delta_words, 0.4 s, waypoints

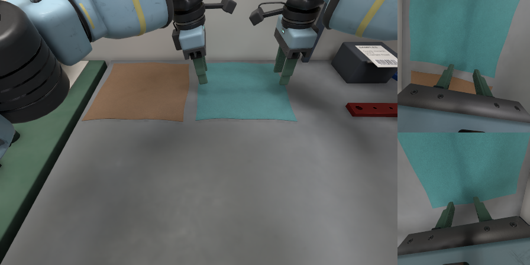R 213 286 439, 6 100 0, 0 0 100, 45. L 10 284 440, 22 97 0, -1 0 -100, 46. Base. Head 0 50. Camera 348, 0 77 64, 100 0 0

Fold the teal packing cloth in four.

R right 6 down 8 away 15 tipaway 1 L right 6 down 8 away 16 tipaway 0 close 1
